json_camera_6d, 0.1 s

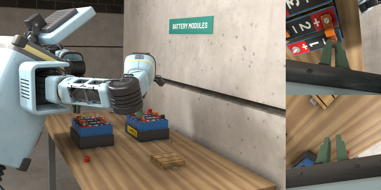R -13 75 1294, -3 99 17, -10 17 -98, 13. L -321 75 1584, -4 98 18, -100 -5 8, 9. Base. Camera 495, 3 -98 -17
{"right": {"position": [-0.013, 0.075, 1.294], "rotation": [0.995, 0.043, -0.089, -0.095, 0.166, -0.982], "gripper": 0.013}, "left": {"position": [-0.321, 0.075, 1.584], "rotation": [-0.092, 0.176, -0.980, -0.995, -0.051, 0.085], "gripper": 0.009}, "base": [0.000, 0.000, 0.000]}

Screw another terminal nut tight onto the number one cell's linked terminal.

{"right": {"position": [-0.013, 0.075, 1.294], "rotation": [0.995, 0.044, -0.089, -0.095, 0.166, -0.982], "gripper": 0.013}, "left": {"position": [-0.321, 0.078, 1.583], "rotation": [-0.092, 0.174, -0.980, -0.995, -0.039, 0.087], "gripper": 0.000}, "base": [0.000, 0.000, 0.000]}
